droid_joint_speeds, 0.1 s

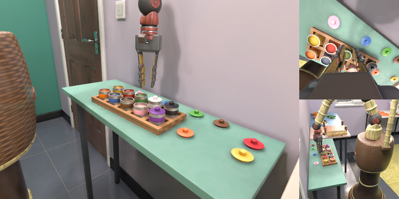R joints 10 26 40 86 -1 29 -51, 582 -100 97, 0 -1 -100, 66 -75 0, 27. Torso joints 330. Camera 184 -646 275, 56 75 -35, 81 -59 4

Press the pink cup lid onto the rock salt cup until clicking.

[-0.41, 0.11, -0.04, -0.12, 0.00, 0.05, 0.41, 0.80, 0.000]
